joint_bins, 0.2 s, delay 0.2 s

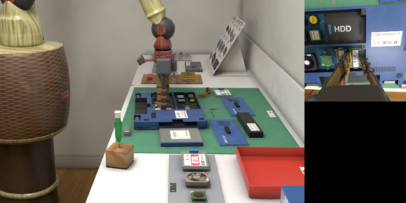R joints -1 29 39 86 1 26 -16, 587 9 38, 0 1 -100, 27 -96 -1, 29. Torso joints 299. Base. Camera 939 -1522 511, -24 93 -28, 97 25 -1

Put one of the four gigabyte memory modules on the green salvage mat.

128 126 127 129 128 130 128 39 128 128 128 128
